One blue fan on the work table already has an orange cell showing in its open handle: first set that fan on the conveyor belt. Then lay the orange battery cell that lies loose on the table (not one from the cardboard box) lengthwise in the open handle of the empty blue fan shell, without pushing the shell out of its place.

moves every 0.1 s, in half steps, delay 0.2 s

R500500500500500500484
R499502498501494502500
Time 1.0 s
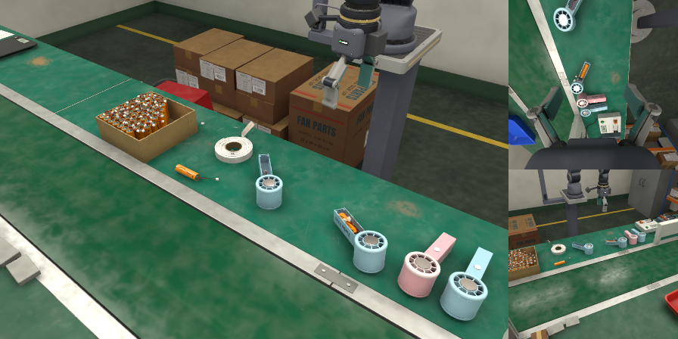C538 R539588415498600500570501572096e565484468

R501508496503486503500
R502514491505476503500
R499516490505470505500
R499516490504466507500
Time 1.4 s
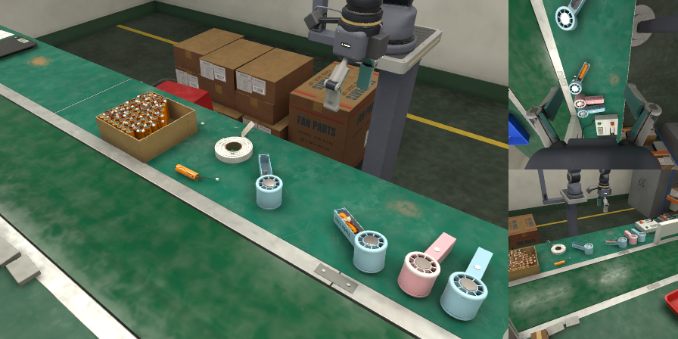C538 R539590414497600502562501579095e564485466

R501518489504464509500
R501518489504464509500
R501518487504466509500
R501518489504466507500
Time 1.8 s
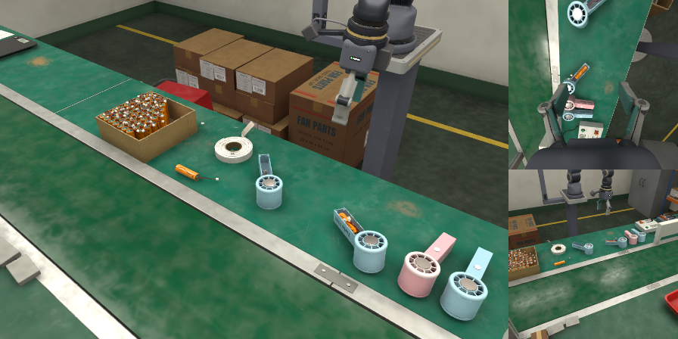C538 R539593412491599504541501591080e564487463

R501518489502464508500
R501518487503464510500
R501518487503466510500
R499518488500466508500
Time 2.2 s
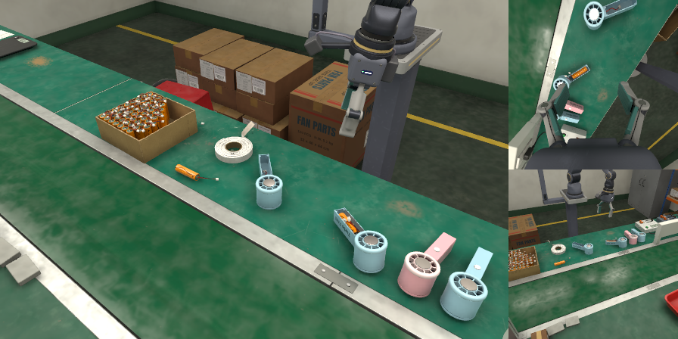C538 R539598409482598502512500599080e564489459

R499516488498466509500
R501516487499464511500
R501518489501464510500
R501518487498466509500
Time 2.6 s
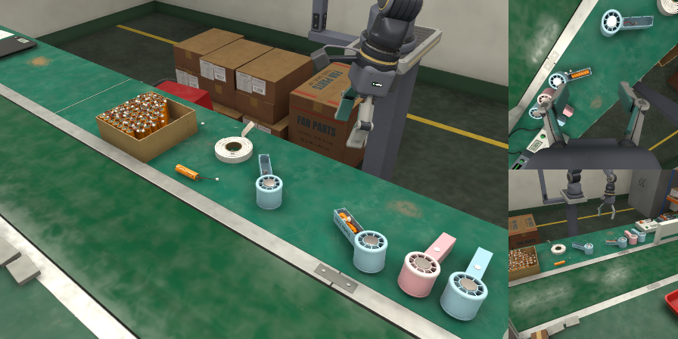C538 R539602407475597497485499599080e564490456

R501518487496466509500
R501518487496464509500
R501518487498464509500
R501518487496466507500
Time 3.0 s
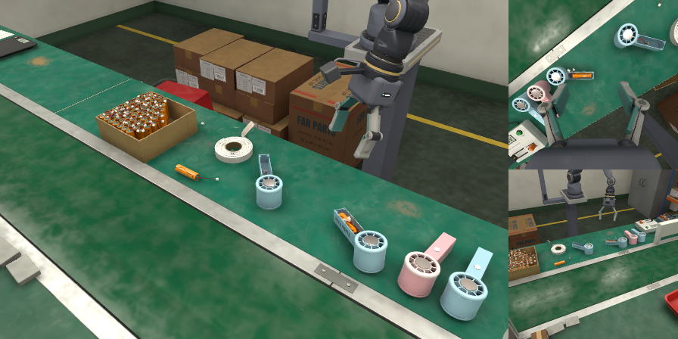C538 R540606404470595488459499591080e566491453

R501516487496466507500
R501516487496466507500
R501518487494466508500
R503520489494466508500
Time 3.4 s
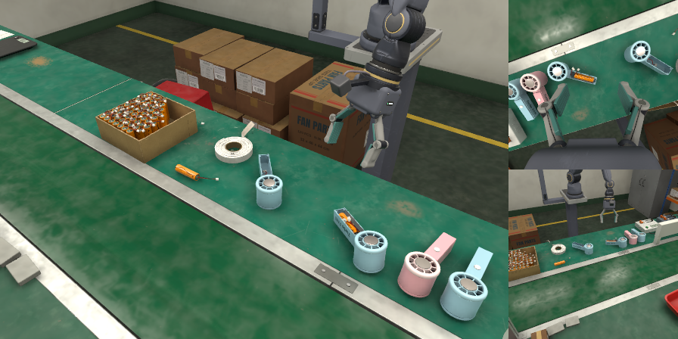C538 R540609401470593478438498579080e568492451

R503518489493466506500e602534457
R503514487493466506500
R500512484491464506500e557538466
R500514485491464506500e525532471
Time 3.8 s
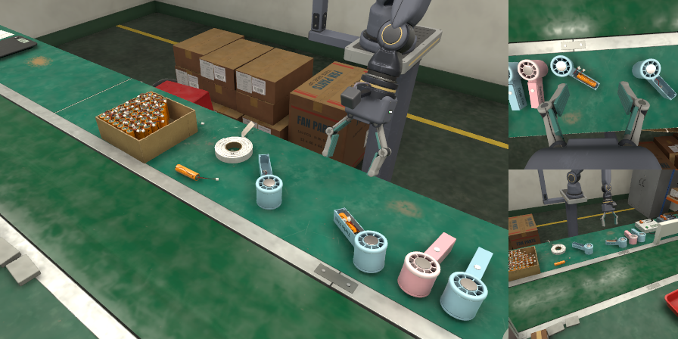C538 R541614398473590465418498557080e588499441

R500516485491466506500e502526475
R501518487491466504500e493524475
R503518489491464504500
R501516489490464503500
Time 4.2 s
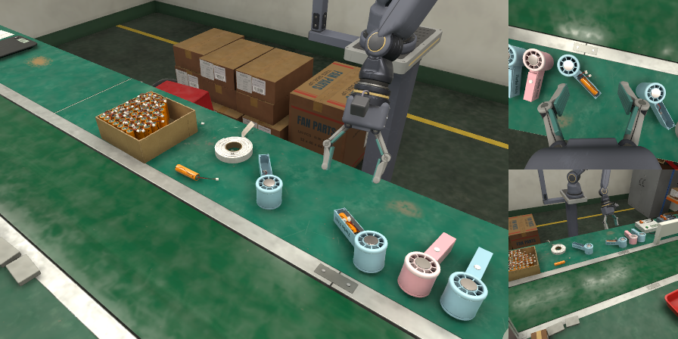C538 R541617395481586453406497533080e590506435

R503518487492466502500
R503518487492466502500
R503518487490464501500
R503516487490464501500e480542470
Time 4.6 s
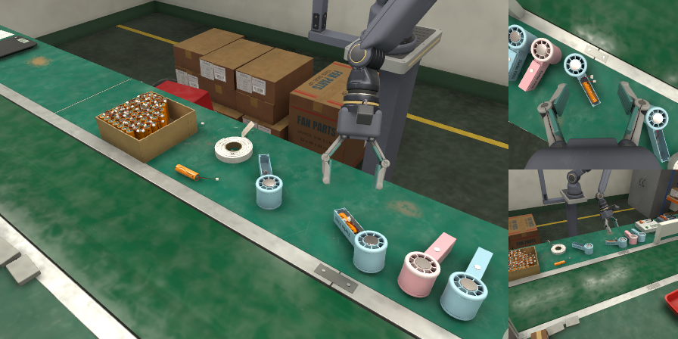C538 R541621392493582444400497507080e588513429

R505518488492464500500e480542472
R503518489491466498500
R503518489491466496500
R503516489491464498500
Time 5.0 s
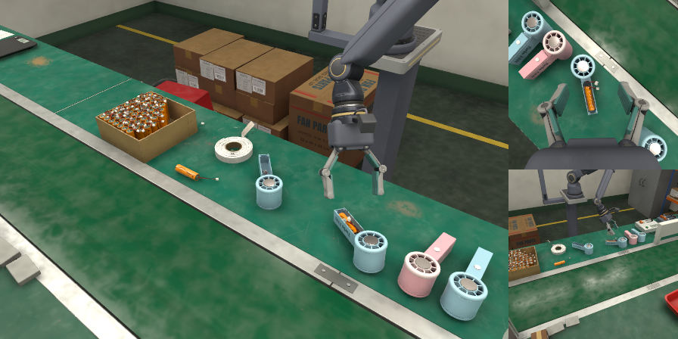C538 R542625390510578438402496480080e582522423

R503516489491464498500
R504516491491468496500
R504516491493472496500
R502512493495476497500
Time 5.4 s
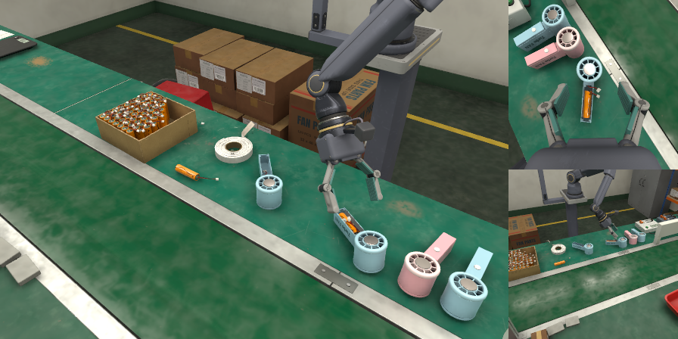C538 R543629387528573438411496455080e574529419

R501508496496482499500
R501506498498490499500
R501502498
hold
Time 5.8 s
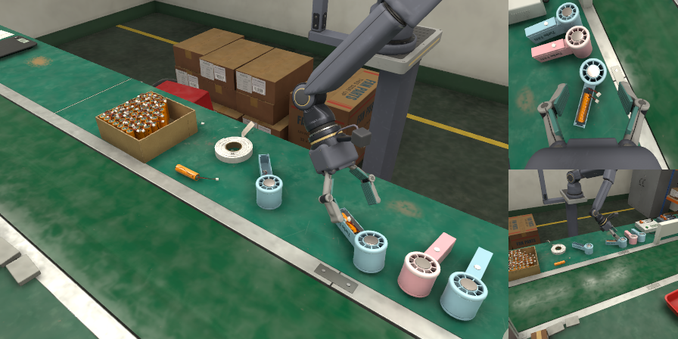C538 R544631386538571441418496443080e570533418

hold
R507520486
R515540469
R521550463498500501500e513544486
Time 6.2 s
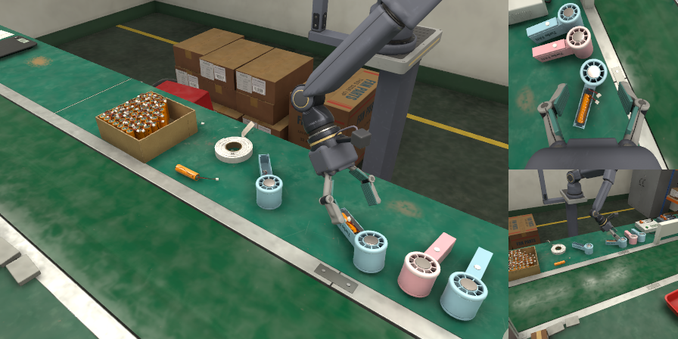C538 R544633385538571441418496443080e570535417

R521552463e515546486
R517544471
R513530480500500500464
R506516490
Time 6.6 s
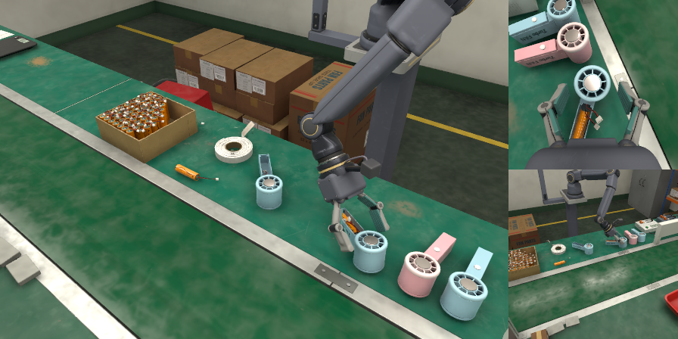C538 R548644377538570440418496442080e572544415

hold
R500500500
hold
hold
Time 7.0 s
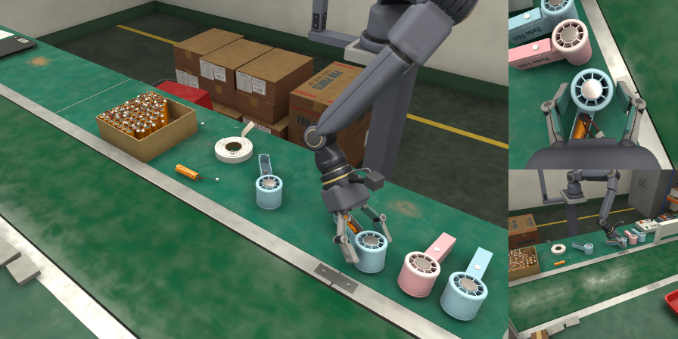C538 R549646376538570440418496442067e572546414

hold
hold
hold
R485482500500510500500
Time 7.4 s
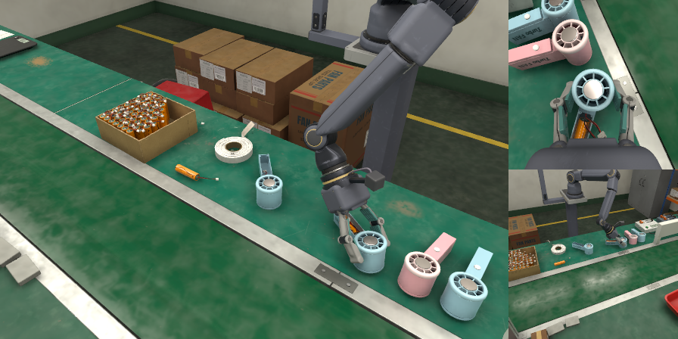C538 R549646376538570440418496442057e572546414

R468460498500520500500
R453444496500528500500
R445436494500534500500
R437442496500538500500
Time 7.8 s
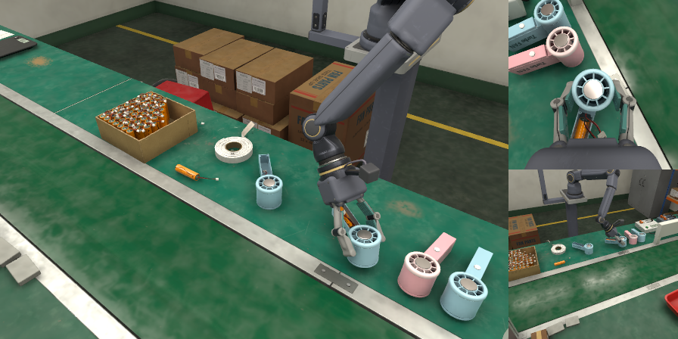C538 R543638375530570435411496454057e572539416

R435454496500538500500
R430466494500538500500
R428478494500538500500
R426488495501538502500
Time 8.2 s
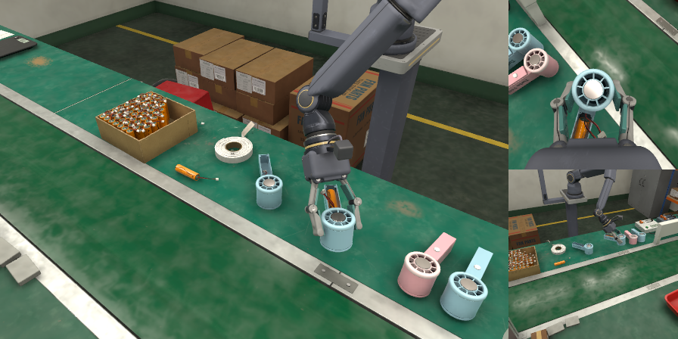C538 R529628374510570430402496481057e570530419

R422496496501536502500
R422500496500536500500
R422500496500538500500
R420500496501538502500
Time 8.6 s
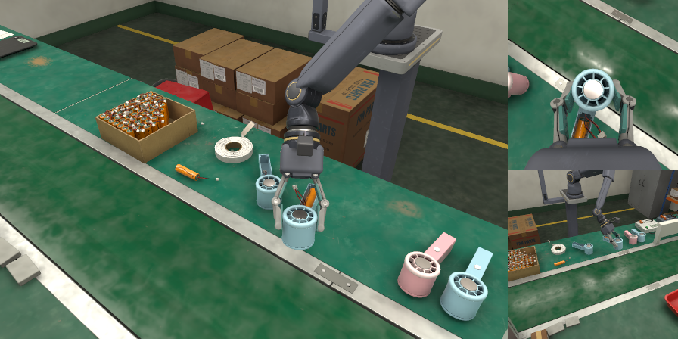C538 R512626373490571430401496510057e566530419

R420502496501538502500
R422502496500538500500
R424502495498538501500
R422504496500538500500
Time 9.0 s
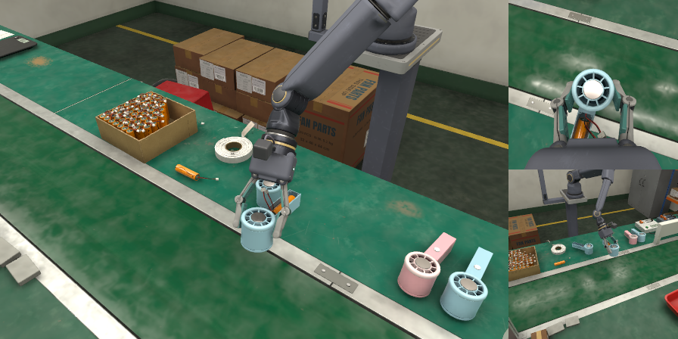C538 R496627372472571435406495535057e563532419

R425506497500538500500
R427514498501536502500
R431522497501536502500
R435528496500538500500
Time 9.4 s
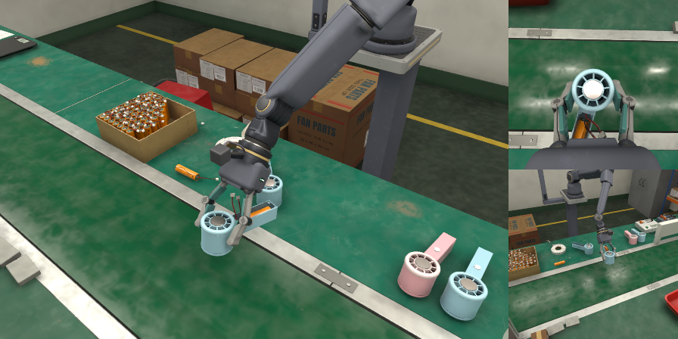C538 R477628371453570447422495563057e555537419

R437534498500536500500
R444538498500532500500
R454538498500528500500
R467530498501522502500
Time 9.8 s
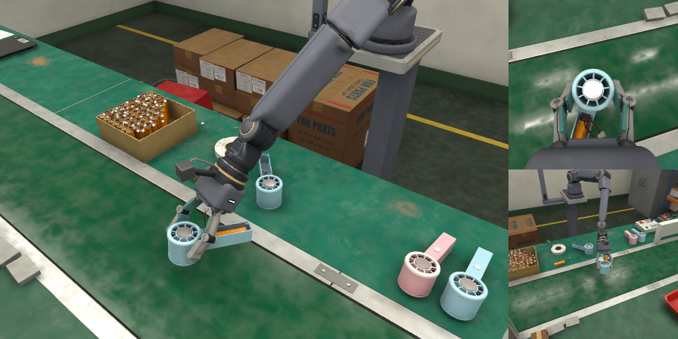C538 R463636371440571462442496581057e545546420

R479520497501516502500
R491512498
R496504501
hold
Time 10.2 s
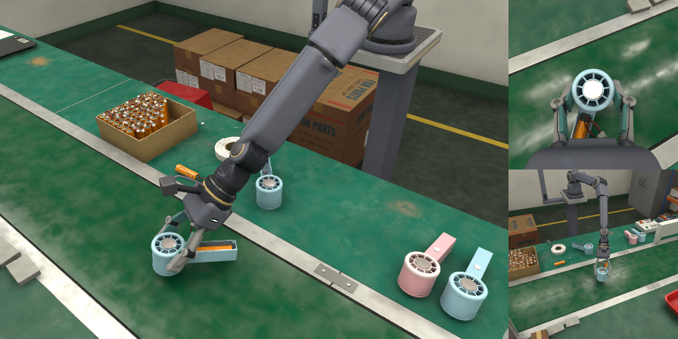C538 R458641370435570470453495588057e541553422

hold
R501510498499500498500
R501522498
R501524498499500498500
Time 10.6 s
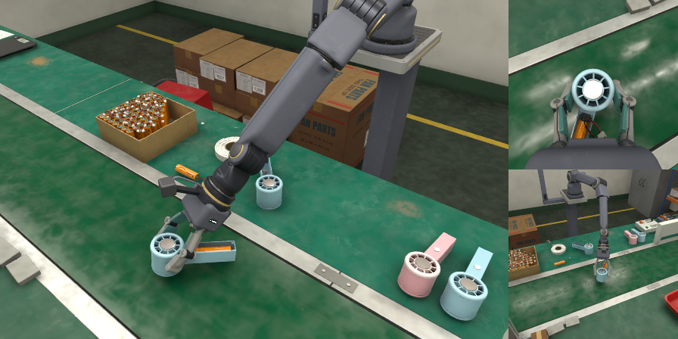C538 R457641370436570469453495588057e541553422

R501520498499500498523
R502512499
hold
R500502500
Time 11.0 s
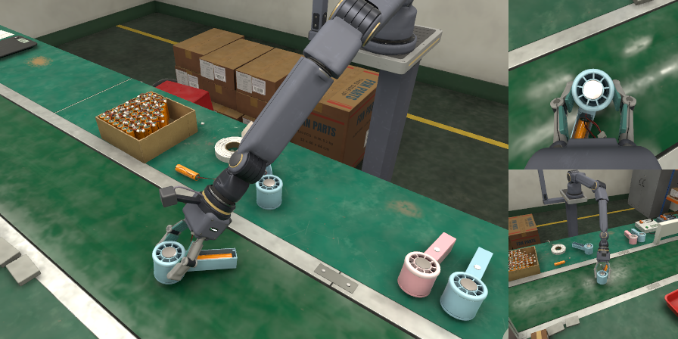C538 R458646370436571469453496588057e539558422

hold
hold
hold
hold
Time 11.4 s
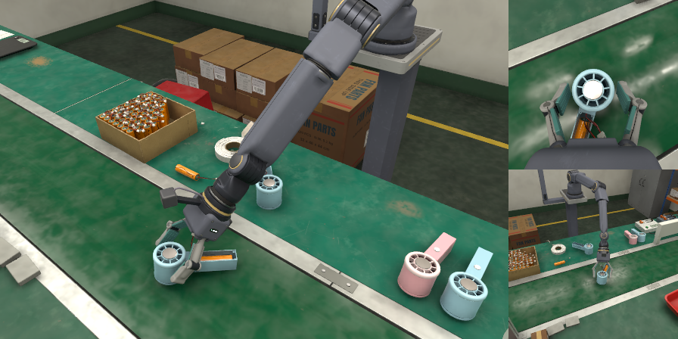C538 R458646370437571469453496588080e539558422

hold
hold
hold
R512478505502506499500
